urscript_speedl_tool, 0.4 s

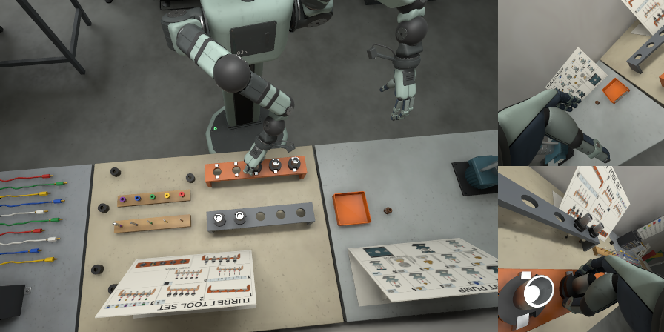R 20 985 351, 0 100 0, -68 0 -73, 39, tips 12 13 104, 20 65 105, 4 64 105, -8 36 47. L 414 733 462, 0 100 0, -23 0 97, 81, tips 13 10 103, 18 -89 104, 3 -89 105, -11 -90 102. Base. Camera 1087, 0 94 34, 100 0 0

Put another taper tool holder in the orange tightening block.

speedl(in_tool([-0.002, -0.001, 0.004, 0.00, 0.00, 0.00]), a=5) # right
rq_move(118) # right
set_thumb([-0.005, -0.074, 0.017]) # right
set_index([0.003, 0.040, 0.008]) # right
set_middle([-0.003, 0.041, 0.011]) # right
set_ring([0.000, 0.000, 0.000]) # right
speedl(in_tool([0.000, 0.001, 0.000, 0.00, 0.00, 0.00]), a=5) # left
rq_move(0) # left
set_thumb([0.000, 0.000, 0.000]) # left
set_index([0.000, 0.000, 0.000]) # left
set_middle([0.000, 0.000, 0.000]) # left
set_ring([0.000, 0.000, 0.000]) # left
set_base([0.000, 0.000, 0.000])
